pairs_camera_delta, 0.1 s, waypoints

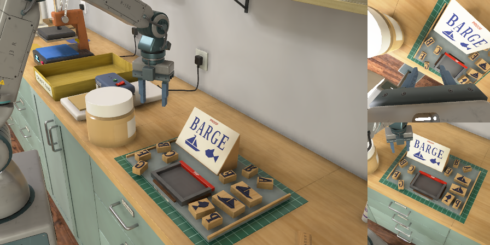R -89 -67 1096, -3 89 46, 96 16 -25, 56. Base. Camera 1561, 2 -88 -47

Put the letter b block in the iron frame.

position x=+10 y=+38 z=+46 rotation rx=+0.7 ry=-11.9 rz=-6.3 | base forward=+0 left=+0 turn_left=+0.0
